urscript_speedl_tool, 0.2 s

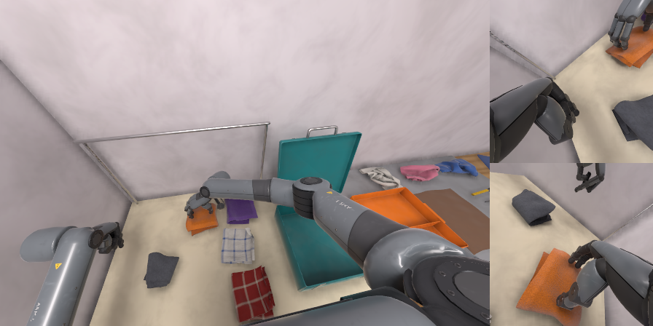R -203 700 371, -1 100 0, -99 -2 -16, 68, tips 16 4 124, 27 88 125, 6 89 125, -16 89 121. L -448 615 201, 3 98 -20, 18 -20 -96, 0, tips 23 -44 81, 24 -48 124, 6 -44 75, -13 -40 67. Base. Head -10 45. Camera 756, 0 71 71, 100 0 0

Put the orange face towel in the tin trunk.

speedl(in_tool([0.000, 0.000, 0.000, 0.00, 0.00, 0.00]), a=5) # right
rq_move(73) # right
set_thumb([0.000, 0.000, 0.000]) # right
set_index([0.000, 0.000, 0.000]) # right
set_middle([0.000, 0.000, 0.000]) # right
set_ring([0.000, 0.000, 0.000]) # right
speedl(in_tool([0.000, 0.000, 0.000, 0.00, 0.00, 0.00]), a=5) # left
rq_move(255) # left
set_thumb([0.000, 0.000, 0.000]) # left
set_index([0.000, 0.000, 0.000]) # left
set_middle([0.000, 0.000, 0.000]) # left
set_ring([0.000, 0.000, 0.000]) # left
set_base([0.000, 0.000, 0.00])
set_head([0.00, 0.00])
